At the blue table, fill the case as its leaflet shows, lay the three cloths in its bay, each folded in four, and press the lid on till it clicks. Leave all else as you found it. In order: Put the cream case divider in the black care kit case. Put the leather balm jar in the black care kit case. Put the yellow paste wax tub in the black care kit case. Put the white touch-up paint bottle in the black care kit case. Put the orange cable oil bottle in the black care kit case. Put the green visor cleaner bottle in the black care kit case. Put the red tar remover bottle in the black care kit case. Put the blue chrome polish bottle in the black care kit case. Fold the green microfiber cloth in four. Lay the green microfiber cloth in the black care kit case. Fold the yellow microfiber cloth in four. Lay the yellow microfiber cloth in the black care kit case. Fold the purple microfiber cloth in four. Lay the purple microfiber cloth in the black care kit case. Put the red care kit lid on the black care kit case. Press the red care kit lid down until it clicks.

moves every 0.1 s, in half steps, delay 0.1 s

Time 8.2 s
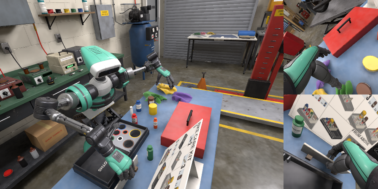C529 R475653348500600500588500453010t515534624i524559625m506558625r490540566l479539560e379596398 L534620492500600500417500556096t515512623i521394624m504394625r487393622l472396602e513613581

Rt500504500i500495500m500495500
Rt500499500i499494500m500497500
Rt501508497i499497498m500497497r500500499l500500499
Rt502517494i498494497m499494496r500500497l500500498
Rt503524491i498493496m499492495l501500497
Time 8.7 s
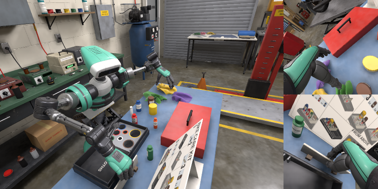C529 R475652348500600500588500453003t515535625i524553626m507554626r490540566l479539559e379596398 L534620492500600500417500556096t515512623i521394624m504394625r487393622l472396602e513613581

Rt503521492i498491496r500500497
R499498503i497490496m499490496r500500497l501501497
Rt502520492m499490495r500500497
Rr500500497l500500498
Rr500500497l500500498
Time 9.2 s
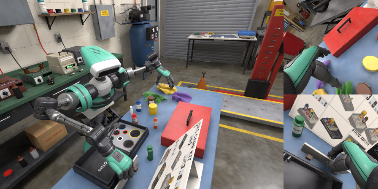C529 R475653348500600500588500453001t515538624i523554625m506554625r490540561l479540555e379596398 L534620492500600500417500556096t515512623i521394624m504394625r487393622l472396602e513613581

hold
Rr500501498l500501498
hold
hold
Rr499501498l500501499
hold
hold
Rr500502499l500501499
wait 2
R498492501
R498484501
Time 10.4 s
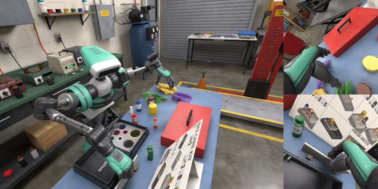C529 R475653348500600500588500453001t514538624i523554625m506554625r490543556l478542551e379596398 L534620492500600500417500556096t515512623i521394624m504394625r487393622l472396602e513613581

R500474500
R500468500
R498460501
R498452501
R501442502
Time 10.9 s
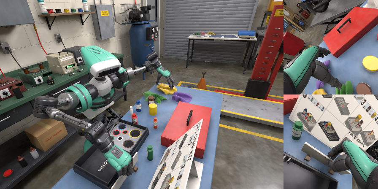C529 R475646348500600500588500453001t514538624i523554625m506554625r490543556l478542551e379594399 L534620492500600500417500556096t515512623i521394624m504394625r487393622l472396602e513613581

R499438503
R496446508500496500500
R495458510500490500500
R493476515500482500500
R490490519500478500500
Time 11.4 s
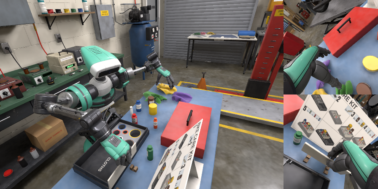C529 R475632349500600500590500456001t514538624i523554625m506554625r490543556l478542551e379591400 L534620492500600500417500556096t515512623i521394624m504394625r487393622l472396602e513613581

R487496522500474500500
R487498524500474500500
R487498524500474500500t501520492m500491496
R489498523501474502500
R489500523501474502500
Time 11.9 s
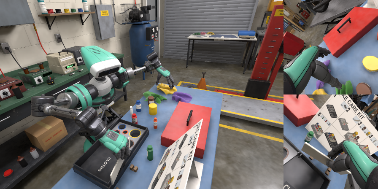C529 R472630355500600500598500478001t514538624i523554625m506554625r490543556l478542551e375594399 L534620492500600500417500556096t515512623i521394624m504394625r487393622l472396602e513613581

R489500523500474500500
R487498524502474499500
R487498524500474500500
R487498524500474500500
R487498524500474500500
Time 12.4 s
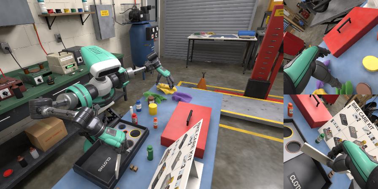C529 R469631361500600500600500502001t514538624i523554625m506554625r490543556l478542551e373596398 L534620492500600500417500556096t515512623i521394624m504394625r487393622l472396602e513613581

R489500523500474500500
R489500523500476500500
R487500524503476501500
R487498524503474501500
R489498523500474500500
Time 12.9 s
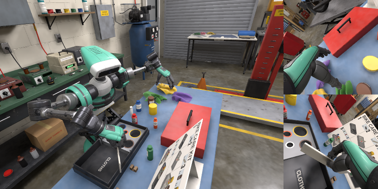C529 R466631367500600500597500525001t514538624i523554625m506554625r490543556l478542551e371598398 L534620492500600500417500556096t515512623i521394624m504394625r487393622l472396602e513613581

R489498523500474500500
R487500524500474500500
R489498523500474500500
R489498523500474500500
R489500523500474500500
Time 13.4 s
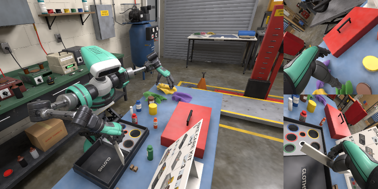C529 R463631373500600500588500548001t514538624i523554625m506554625r490543556l478542551e371599397 L534620492500600500417500556096t515512623i521394624m504394625r487393622l472396602e513613581

R487500524500474500500
R487498524501474502500
R487498524501474502500
R489498523500476500500i499490496m499490495
R489500523500476500500
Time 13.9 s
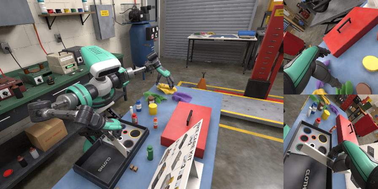C529 R460631380500600500573500568001t514538624i523554625m506554625r490543556l478542551e372599397 L534620492500600500417500556096t515512623i521394624m504394625r487393622l472396602e513613581

R489500523502474499500
R489498523502474499500
R489498521500476500500
R490500519501480502500
R491502516501482502500
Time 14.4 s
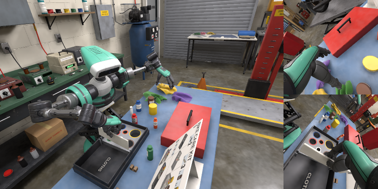C529 R457631386500600500556500583001t514538624i524554625m506554625r490543556l478542551e373600397 L534620492500600500417500556096t515512623i521394624m504394625r487393622l472396602e513613581

R494508513500488500500
R496516508500492500500
R499522503
R500522500
R500518500
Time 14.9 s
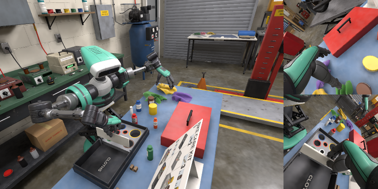C529 R456634388500600500547500588001t514538624i524554625m506554625r490543556l478542551e373601397 L534620492500600500417500556096t515512623i521394624m504394625r487393622l472396602e513613581

R500512500t503519492i498491496
hold
hold
hold
R498498501499502498500
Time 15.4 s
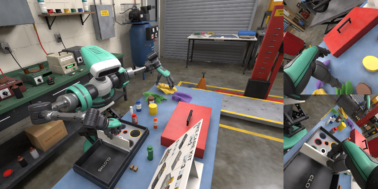C529 R456637388500600500547500588001t515538624i525554625m506554625r490543556l478542551e372601396 L534620492500600500417500556096t515512623i521394624m504394625r487393622l472396602e513613581

R499500503501502497500
R499502503503502497500
R501502502503504497500
R501502502502504495500
R501500502502504495500
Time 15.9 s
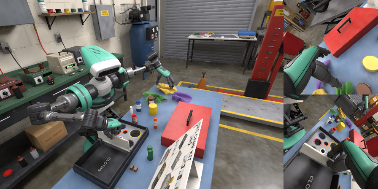C529 R456637389502600502549498587001t515538624i525554625m506554625r490543556l478542551e371603396 L534620492500600500417500556096t515512623i521394624m504394625r487393622l472396602e513613581

R498500501
R498500501501502497500
hold
hold
hold
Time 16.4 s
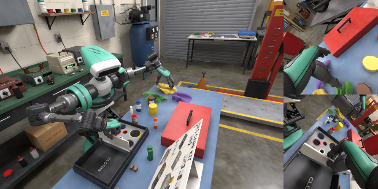C529 R456638389505600503551495586001t515538624i525554625m506554625r490543556l478542551e369604396 L534620492500600500417500556096t515512623i521394624m504394625r487393622l472396602e513613581

R501502502
R501506502
R500508500
R499508498
R500508500
R498508501
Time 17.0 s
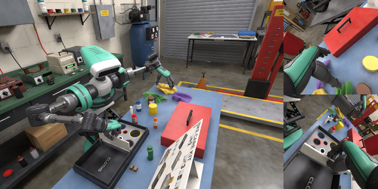C529 R456640389505600503551495586001t515538624i525554625m506554625r490543556l478542551e369604396 L534620492500600500417500556096t515512623i521394624m504394625r487393622l472396602e513613581

R498508501
R500506500
R500506500
R500506500m499489494
hold
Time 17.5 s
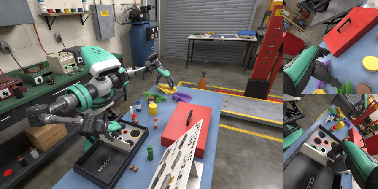C529 R456642389505600503551495586001t515538624i525554625m506554625r490543556l478542551e368605396 L534620492500600500417500556096t515512623i521394624m504394625r487393622l472396602e513613581

hold
hold
R500504500
R500510500
R498514501
R498516501
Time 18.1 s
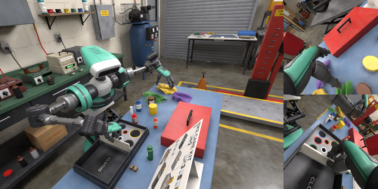C529 R456643389505600503551495586001t514538624i525553625m506554625r490543556l478542551e368605396 L534620492500600500417500556096t515512623i521394624m504394625r487393622l472396602e513613581

R500516500
R500516500
R500518500
R500518500
R500516500
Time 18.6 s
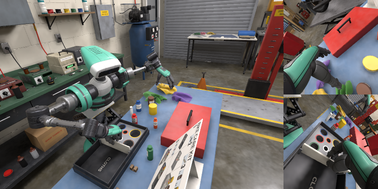C529 R456648389505600503551495586001t514538624i525553625m506554625r490543556l478542551e368607396 L534620492500600500417500556096t515512623i521394624m504394625r487393622l472396602e513613581

R500512500
R500510500
R498506501
R498502501
hold
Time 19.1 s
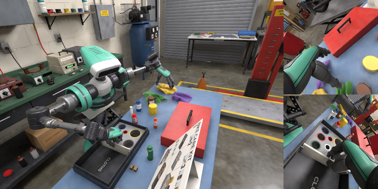C529 R456652389505600503551495586001t514538624i525553625m506554625r490543556l478542551e368608395 L534620492500600500417500556096t515512623i521394624m504394625r487393622l472396602e513613581

hold
R500500500
R500502500
R500504500
R498504501
hold
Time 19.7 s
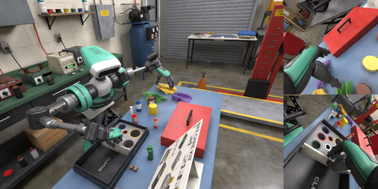C529 R456652389505600503551495586001t514538624i525553625m506554625r490543556l478542551e368608395 L534620492500600500417500556096t515512623i521394624m504394625r487393622l472396602e513613581

hold
R500502500
hold
Rt503515495i498493497m500492496
Rt501505499i499498499m500497499
R500500500t500499500i500501500m500501500
Rt500499500i500501500
Rt500498500i500502500m500502500
Rt500498500i500502500m500502500
Rt500495500i500507500m500507500r500499501l500499501
R498498501t500491500i500511500m500511500r500499502
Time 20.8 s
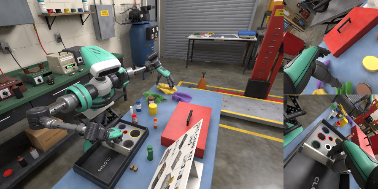C529 R456653389505600503551495586006t514535624i524556625m506556625r490543556l478542551e368608395 L534620492500600500417500556096t515512623i521394624m504394625r487393622l472396602e513613581

Rr500498506l501498505
Rt501495500r500499504l501499503
Ri499502500l501498506
R500498500t501498500i499502500m500501500r500498503
R500488500t500495500i499506500m500505500r500498504l500499504
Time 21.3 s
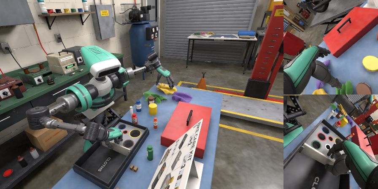C529 R456652389505600503551495586025t515527624i524567625m506567625r490541561l479540555e367608395 L534620492500600500417500556096t515512623i521394624m504394625r487393622l472396602e513613581

R500478500t500495500
R498462501r500500502
R498450501r500501501
R497434499r500501501
R497424497r500501501
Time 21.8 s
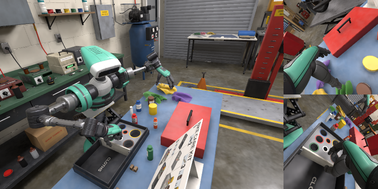C529 R456645389505600503551495586036t515522624i523572625m506572625r490539565l478539559e368606396 L534620492500600500417500556096t515512623i521394624m504394625r487393622l472396602e513613581

R488428496500506500500
R479440490501514502500
R469454484501522502500
R461466480499528503500
R456474478499532503500
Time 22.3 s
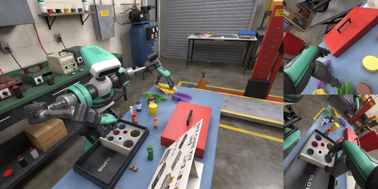C529 R452628386505600503559495581036t515522624i523572625m506572625r490540566l478539559e366602397 L534620492500600500417500556096t515512623i521394624m504394625r487393622l472396602e513613581

R455478476501534502500
R453480477501534504500
R453478477499532504500
R455476476499532503500
R455478476499532503500
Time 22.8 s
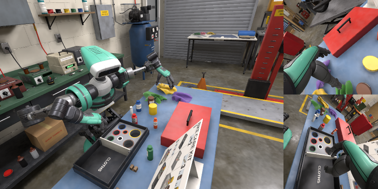C529 R440622380503600501580497559036t515522624i523572625m506572625r490540566l478539559e355608399 L534620492500600500417500556096t515512623i521394624m504394625r487393622l472396602e513613581

R456478478499532504500
R458480479499530504500
R463482481499526503500
R469484486499520503500
R477488489501514502500
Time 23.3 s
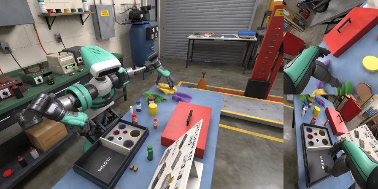C529 R428616374501600500594499534036t515522624i523572625m506572625r490540566l478539559e349614401 L534620492500600500417500556096t515512623i521394624m504394625r487393622l472396602e513613581

R486492492500510500500
R494496496500506500500
hold
hold
R499500503
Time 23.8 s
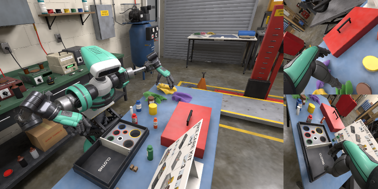C529 R425614372500600500596500526036t515522624i523572625m506572625r490540566l478539559e348615401 L534620492500600500417500556096t515512623i521394624m504394625r487393622l472396602e513613581

hold
hold
Lr500502500
Li501500500m501500500r500520501l501508504
Li502500500r501552487l503537506
Lm502500500r502563458l507561486
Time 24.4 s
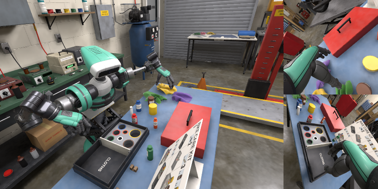C529 R425614372500600500596500527036t515522624i523572625m506572625r490540566l478539559e348615401 L534620492500600500417500556096t515512623i522394624m504394625r488405623l472400605e513613581

Li502500500r502544447l506556457
Lr502516459l505528452
Lr501502485l501504470
Lr500500498l500499493
Lt500498501i500506501m500503500r500500497l500500497
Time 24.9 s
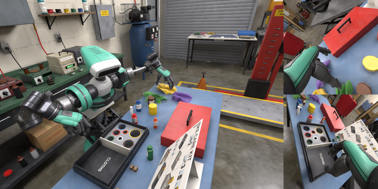C529 R425614372500600500596500527036t515522624i523572625m506572625r490540566l478539559e348615401 L534620492500600500417500556096t515512623i524395624m506394625r490460570l479461561e513613581

L492502503500504500500t500492501i500511501m500508500l500500498
L485504506500508500500t500489501i500514501m500512500
L477508506500514500500t500488501i500512500m500512500
L469510509500518500500t500489500i500504500m500512500
L464512511500522500500t500495500i500504500m500505500
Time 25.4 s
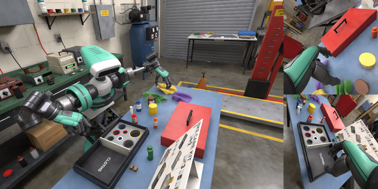C529 R425614372500600500596500527036t515522624i523572625m506572625r490540566l478539559e348615401 L530622493500600500422500563076t515500624i524411626m506407625r490460567l479461559e512614583

L460514513500524500500t500495500m500504500
L457516511500524500500t500492500i500505500m500503500r500500499
L457514511500524500500t500498500i500501500m500502500
L459514511500524500500t500493500i500503500m500504500
L460516513501524502500t500503500i500498500m500499500
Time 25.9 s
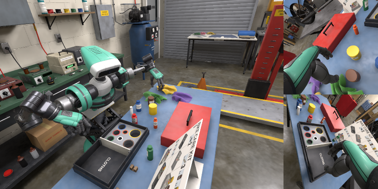C529 R425614372500600500596500527036t515522624i523572625m506572625r490540566l478539559e348615401 L519626496501600500438500578063t515492624i524414626m506413625r490460566l479461559e510617590

L464524511501524502500
L469534509500522500500
L475542507498516501500
L481546505499512503500
L489538504501510502500
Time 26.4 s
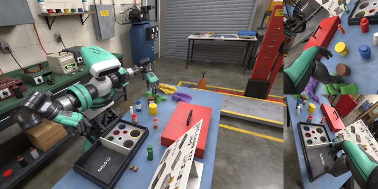C529 R425614372500600500596500527036t515522624i523572625m506572625r490540566l478539559e348615401 L511634498500600500453500588066t515494624i524413626m506412625r490460566l479461559e505620597

L492528503500506500500
L496514501
L498504501500502500500
hold
hold
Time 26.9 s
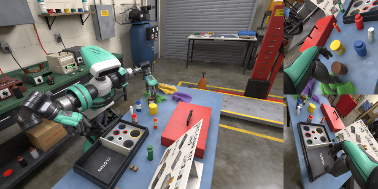C529 R425614372500600500596500527036t515522624i523572625m506572625r490540566l478539559e348615401 L509639499500600500457500590066t515494624i524413626m506412625r490460566l479461559e503622600

L500504500t500497500i500502500m500503500
L500512500t500496500i500501500m500502500
L501520502t500484499i499507500m500507499r500500498l500500499
L501526502t500498500i500503500m500503500r500500501l501500500
L500530500t500488499i500507500m500507499r500500499l500500499
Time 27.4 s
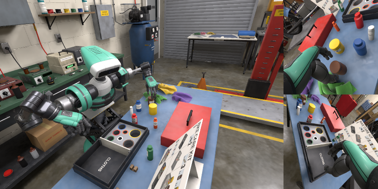C529 R425614372500600500596500527036t515522624i523572625m506572625r490540566l478539559e348615401 L510643499500600500457500590053t515485624i523416626m506417625r490460565l479461559e503622601

L500528500t500506500i501499499m500499500r500500501l500500501
L501522502i500499500
L501516502
hold
hold
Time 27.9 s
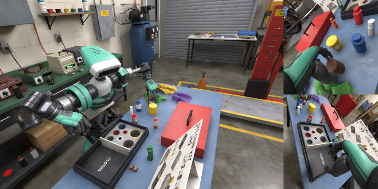C529 R425614372500600500596500527036t515522624i523572625m506572625r490540566l478539559e348615401 L510649499500600500457500590057t515489624i524417626m506417625r490460566l478461560e501624603

hold
Lt500494500i500505500m500504501
hold
Lm500505500
Lt500496500i500505500m500505500
Lt500496500i500505500m500505500
Li500505500m500505500
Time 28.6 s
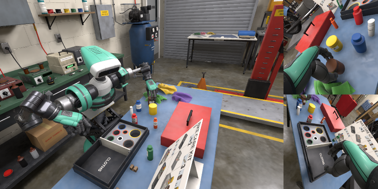C529 R425614372500600500596500527036t515522624i523572625m506572625r490540566l478539559e348615401 L510649499500600500457500590046t515484624i524422626m506422625r490460566l478461560e501624603

Lt500501500i500501500m500501500
Lt500494499i500503499m500503499r500500499l501500499
Lt501487498i499506499m500505498r500500497l501500497
Lt501482497i499508499m500508498
Li499508499r500500497
Lt501483497i499509498m500509498r500500497l501500498
Lt501483497l501500498
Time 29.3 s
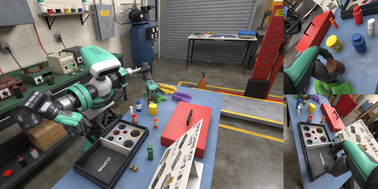C529 R425614372500600500596500527036t515522624i523572625m506572625r490540566l478539559e348615401 L510649499500600500457500590040t515481624i523426625m506425625r490460562l479461556e501624603

Lr500500497l500500498
Lr500500497l500500498
hold
Lr500499497l500499498
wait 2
L500492500r499499499l500499499
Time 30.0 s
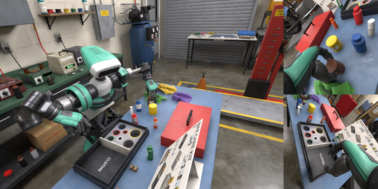C529 R425614372500600500596500527036t515522624i523572625m506572625r490540566l478539559e348615401 L510649499500600500457500590040t515481624i523426625m506425625r491460557l479460553e501624603

L500484500
L498472501
L498462501r500498499l500499499e505484492
L500448500e510484486
L500438500e514486480
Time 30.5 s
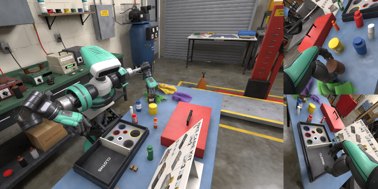C529 R425614372500600500596500527036t515522624i523572625m506572625r490540566l478539559e348615401 L510642499500600500457500590040t515482624i523426625m506426625r490458556l478458551e502622602

L497432497e519486472
L497430491e523480464
L492438477
L486450462500502500500
L480466446500504500500
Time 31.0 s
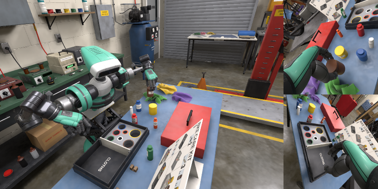C529 R425614372500600500596500527036t515522624i523572625m506572625r490540566l478539559e348615401 L509625496500600500458500591040t515482624i523426625m506426625r490457556l478458551e507618594

L477482432500506500500
L474492422500506500500
L470496419500506500500
L470498417499506498500e515480418
L470500417499506498500e509480420
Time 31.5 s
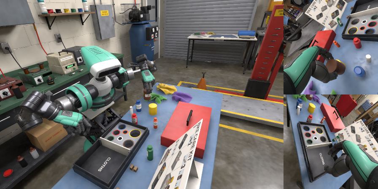C529 R425614372500600500596500527036t515522624i523572625m506572625r490540566l478539559e348615401 L502622476500600501462499593040t515482624i523426625m506426625r490457556l478458551e515613573

L470498417498506501500e503480422
L470500417498506501500
L472500417497506499500
L472500417497506499500
L470498417500506500500
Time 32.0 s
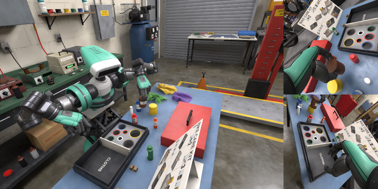C529 R425614372500600500596500527036t515522624i523572625m506572625r490540566l478539559e347615401 L494622453500600500468500595040t515482624i523426625m506426625r490457556l478458551e516608551

L470498417500506500500
L470498417497506499500e476484428
L470498419497506499500
L472496419498506501500
L472498417498506501500
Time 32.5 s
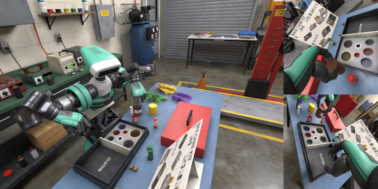C529 R425614372500600500596500527036t515522624i523572625m506572625r490540566l478539559e347615401 L486622431500600501473499596040t515482624i523426625m506426625r490457556l478458551e510605530

L472498417497506499500
L470498417497506499500
L470498417498504501500e444476440
Re499498503 L470498419498504501500e435462445
L475500426497506499500e433466452
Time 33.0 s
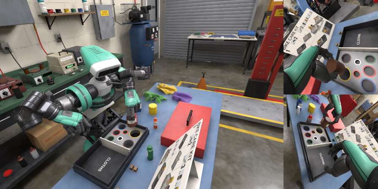C529 R425614372500600500596500527036t515522624i523572625m506572625r490540566l478539559e347615401 L478622408499600501478499598040t515482624i523426625m506426625r490457556l478458551e497602510

L479508437497506499500e441476460
L485518452e457492471
L491528469e478506480
L496536482e495510491
L499540492
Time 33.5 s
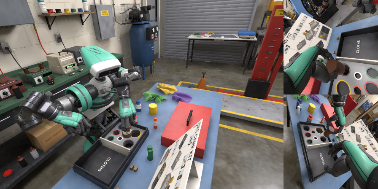C529 R425614372500600500596500527036t515522624i523572625m506572625r490540566l478539559e347615401 L473627395500600500481500598040t515482624i523426625m506426625r490457556l478458551e483598500

L499540498500502500500
L501536502
R500500500 L501530502
L500524500
L500516500
